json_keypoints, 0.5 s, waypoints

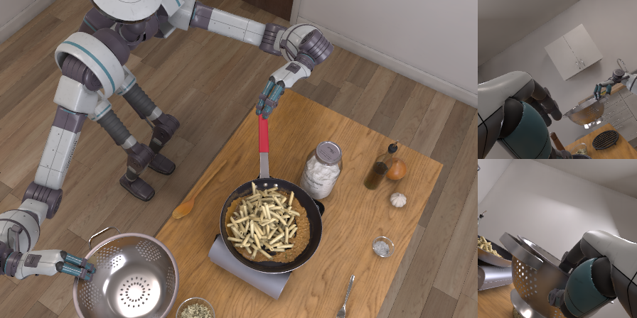R 550 -747 224, 67 29 -69, 64 25 73, 0, tips 24 51 151, 31 74 153, 6 71 153. L 732 -91 374, -5 -68 -73, 1 73 -68, 52, tips 22 -22 153, 30 -94 155, 6 -94 154. Camera 1063 -870 1479, -24 45 -86, 85 52 4
{"right": {"points": [469.4, -781.9, 306.7, 543.1, -749.7, 217.0, 556.0, -744.7, 231.7], "thumb": [23.8, 51.5, 151.1], "index": [30.5, 73.7, 153.3], "middle": [6.3, 70.5, 152.6]}, "left": {"points": [737.9, -9.5, 461.9, 731.8, -64.7, 349.6, 731.3, -117.4, 398.6], "thumb": [21.5, -21.9, 153.0], "index": [30.0, -94.1, 154.6], "middle": [5.9, -94.4, 154.3]}}

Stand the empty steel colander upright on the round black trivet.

{"right": {"points": [465.2, -787.4, 235.8, 540.8, -756.6, 147.2, 553.4, -751.8, 161.9], "thumb": [28.4, 81.7, 135.8], "index": [30.0, 61.1, 149.2], "middle": [7.1, 58.1, 146.2]}, "left": {"points": [737.7, -9.2, 462.0, 731.6, -64.3, 349.7, 731.1, -117.2, 398.8], "thumb": [21.5, -22.0, 152.9], "index": [30.0, -94.0, 154.7], "middle": [5.9, -94.3, 154.3]}}
